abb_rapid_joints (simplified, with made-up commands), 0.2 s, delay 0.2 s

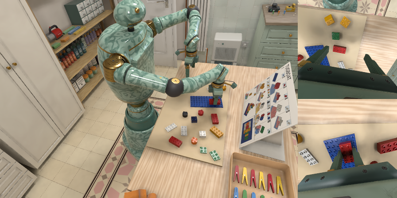R joints 85 4 -89 58 110 -101 73, 562 -20 41, 1 -1 -100, 22 -98 1, 30. L joints 111 37 -108 124 120 -91 105, 379 133 132, 0 0 -100, 11 99 0, 110. Torso joints 326. Base. Camera 559 -859 834, -34 65 -68, 93 36 -13
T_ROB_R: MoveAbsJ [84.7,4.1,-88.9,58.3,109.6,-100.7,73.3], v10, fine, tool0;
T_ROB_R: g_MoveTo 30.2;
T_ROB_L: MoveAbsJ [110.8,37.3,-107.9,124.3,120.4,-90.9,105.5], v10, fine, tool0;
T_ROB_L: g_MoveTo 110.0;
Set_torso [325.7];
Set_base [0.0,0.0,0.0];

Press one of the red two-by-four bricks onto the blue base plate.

T_ROB_R: MoveAbsJ [84.3,3.4,-90.7,56.3,109.1,-97.9,71.4], v40, fine, tool0;
T_ROB_R: g_MoveTo 20.3;
T_ROB_L: MoveAbsJ [111.1,37.3,-107.8,123.9,121.0,-91.1,105.1], v20, fine, tool0;
Set_torso [322.7];
Set_base [0.0,-0.1,0.0];
